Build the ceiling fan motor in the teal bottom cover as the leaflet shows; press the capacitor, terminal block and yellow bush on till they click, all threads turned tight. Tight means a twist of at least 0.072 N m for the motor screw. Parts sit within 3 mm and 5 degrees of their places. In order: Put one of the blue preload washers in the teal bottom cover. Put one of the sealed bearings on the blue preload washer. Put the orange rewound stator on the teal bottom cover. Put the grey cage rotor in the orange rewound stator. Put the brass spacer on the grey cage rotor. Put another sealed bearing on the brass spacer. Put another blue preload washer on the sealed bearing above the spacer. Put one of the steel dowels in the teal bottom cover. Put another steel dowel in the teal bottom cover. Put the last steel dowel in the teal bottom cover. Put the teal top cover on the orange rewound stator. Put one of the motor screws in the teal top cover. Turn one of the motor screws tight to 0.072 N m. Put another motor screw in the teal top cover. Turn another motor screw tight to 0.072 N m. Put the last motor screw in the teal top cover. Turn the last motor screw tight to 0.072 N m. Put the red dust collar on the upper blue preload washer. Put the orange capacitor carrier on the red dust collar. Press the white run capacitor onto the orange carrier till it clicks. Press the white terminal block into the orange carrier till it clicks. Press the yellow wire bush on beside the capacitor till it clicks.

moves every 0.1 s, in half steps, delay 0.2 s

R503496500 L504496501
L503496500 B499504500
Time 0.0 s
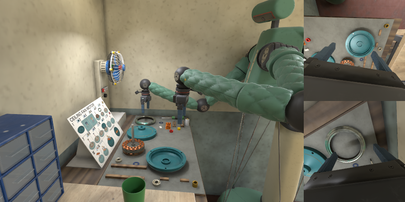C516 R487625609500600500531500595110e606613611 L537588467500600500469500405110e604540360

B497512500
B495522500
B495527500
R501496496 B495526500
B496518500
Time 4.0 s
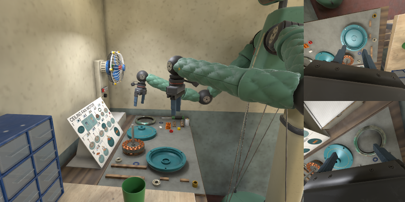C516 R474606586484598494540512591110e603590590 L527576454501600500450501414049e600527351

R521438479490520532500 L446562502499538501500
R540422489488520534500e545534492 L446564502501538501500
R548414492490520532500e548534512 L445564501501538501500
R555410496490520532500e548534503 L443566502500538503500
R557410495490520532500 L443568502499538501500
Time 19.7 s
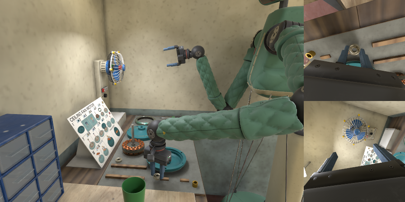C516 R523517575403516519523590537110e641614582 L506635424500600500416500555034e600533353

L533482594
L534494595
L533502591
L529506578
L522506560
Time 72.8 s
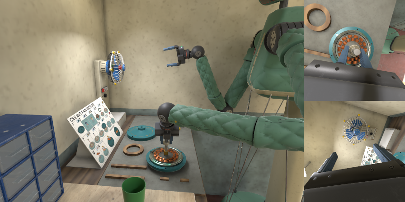C516 R523517575403517519523590537110e640614582 L518619459503589546600500495033e616557358

L504514501
L503506503
hold
hold
hold
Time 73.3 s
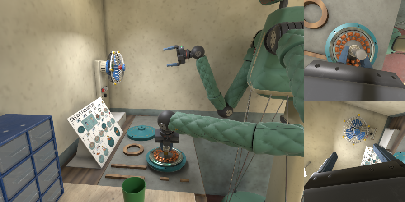C516 R523517575403517519523590537110e640614582 L518625459502589545600500495033e617559359

L503496500500500500510
hold
hold
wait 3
L503486506
L503478509
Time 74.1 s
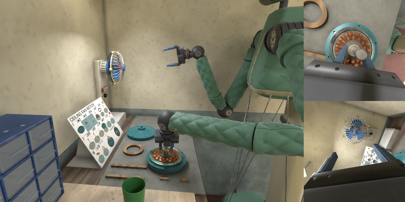C516 R523517575403517519523590537110e640614582 L518625459503589545600500495043e617559359

L504472510
L504474510
L504482507
hold
hold
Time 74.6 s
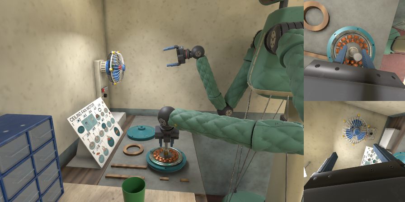C516 R523517575403516519523590537110e640614582 L518620461502589545600500495043e616558358

L501496501
L501496501500500500478
hold
hold
hold
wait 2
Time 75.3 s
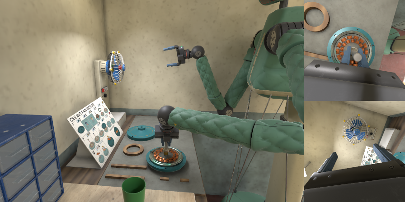C516 R523517575403516519523590537110e640614582 L518620461503589545600500495021e615557359

hold
L503500500
L504504501
L503512503
L503518503
L503520503
L501520504
L503520506
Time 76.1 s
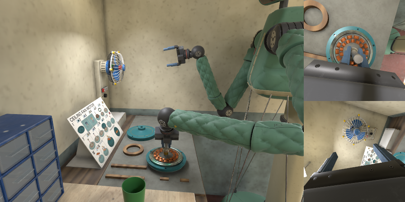C516 R523517575403517519523590537110e640614582 L518623461503589546600500495021e616559359

L503522506
L503514503
L503504500
L503494500
L501486499
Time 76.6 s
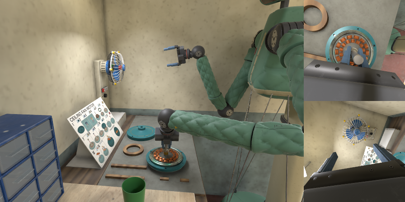C516 R523517575403516519523590537110e640614582 L518624461503589546600500494021e616560360

L501484499
L504486499
L507492501
hold
hold
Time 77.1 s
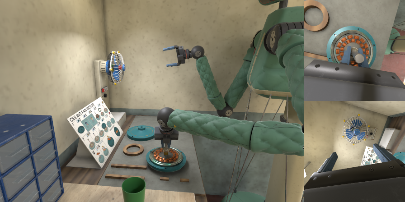C516 R523517575403516519523590537110e640614582 L518622461503589545600500495021e616558359

hold
hold
hold
L503488500500500500527
L503478500
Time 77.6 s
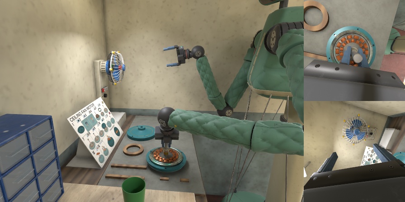C516 R523517575403517519523590537110e640614582 L518622461503589545600500495021e616558359

L503458500
L503444503
L501426501
L501418501
L503420503
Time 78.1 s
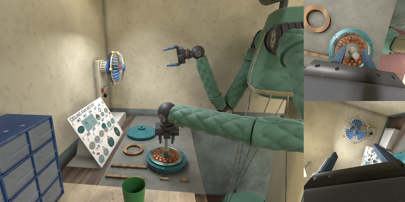C516 R523517575403516519523590537110e640614582 L518615461503589545600500495048e615555357

L504432507499502501500
L503452520499506501500
L504476535497510503500
L504500555496514504500
L503514572494520506500
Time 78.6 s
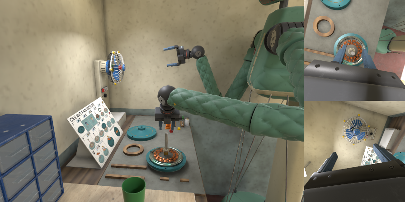C516 R523517575403516519523590537110e640614582 L518598463503589545600500492048e610549356

L503524589491524506500
L503528600490528507500
L504532610491530508500
L504532613491532508500
L506532612491530508500
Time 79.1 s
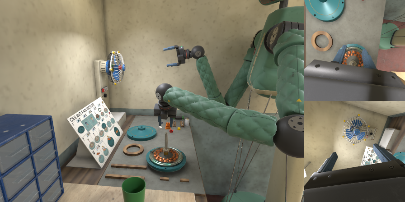C516 R523517575403517519523590537110e640614582 L518603484507592537596504472048e597565372

L503530609491530508500
L504532610491530508500
L503530609491530508500
L503530609491530508500
L503530609491530508500
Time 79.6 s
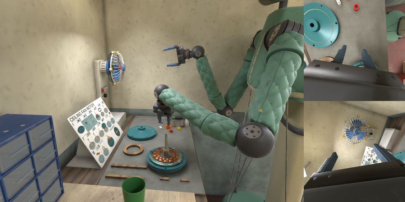C516 R523517575403517519523590537110e640614581 L519612513509596528584507446048e583578397

L504532613490532510500
L502532610490530510500
L502532610491532508500
L502530610491532508500
L502530608491530508500e455502608
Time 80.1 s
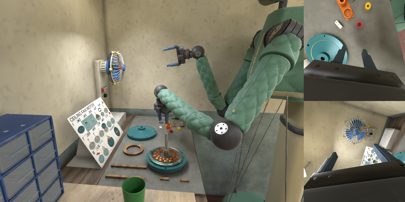C516 R523517575403517519523590537110e640614581 L519621541508598517566508425048e571585424

L503530612491530508500e458498611
L502530610491530508500e462496613
L503530609490530510500
L502528602491528508500
L500524595493526507500
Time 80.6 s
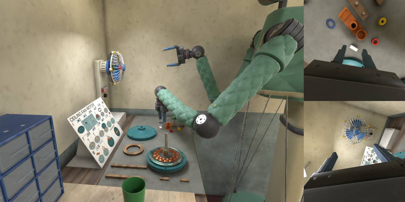C516 R523517575403517519523590537110e640614581 L519630569505600507542504409048e562585451

L500520581493522507500
L502516565494518506500
L502510542499512504500
L503504525500508503500
L501502510
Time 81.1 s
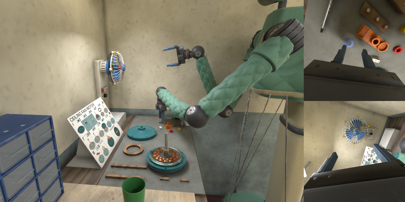C516 R523517575403517519523590537110e640614581 L519636590501600500523500403048e559583471

L501498504
hold
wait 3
L501500501
L501506501e496494510
L501516501
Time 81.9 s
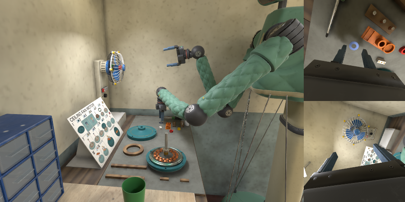C516 R523517575403517519523590537110e640614581 L519637592500600500521500402048e559583472

L501522501
L501528501
L501526501
L501520501
L501512501
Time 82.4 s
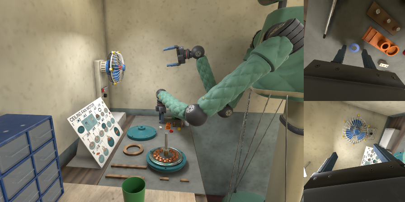C516 R523517575403517519523590537110e641614581 L518643592500600500521500402048e560584473

hold
hold
hold
L503500500500500500500
hold
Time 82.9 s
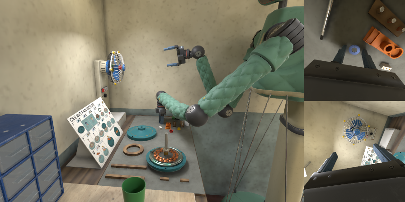C516 R523517575403516519523590537110e641614581 L518645592500600500521500402048e560584473

hold
hold
L503500500500500500460
L503500500500500500460
L503500500500500500460
L503500500500500500467
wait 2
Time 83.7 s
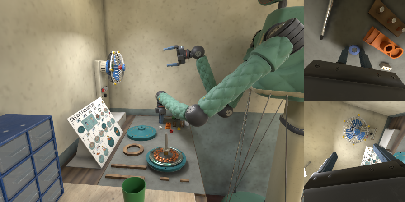C516 R523517575403517519523590537110e641614581 L518645592500600500521500402032e560584473

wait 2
L503496500
L503492500
L503484494
L503476486500498500500
L503470469500494500500
L505468451500490500500
L502466428500486500500e498496438
L504464412500484500500e501494424
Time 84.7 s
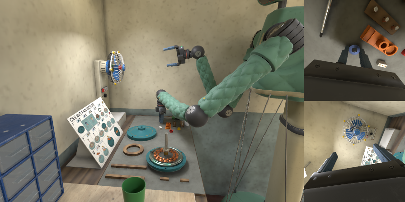C516 R523517575403517519523590537110e640614581 L519641589500600500522500403032e560584470

L504462398500482500500e505494411
L508462394499482499500
L506460391499480499500
L506460391500480500500
L506460391499480501500
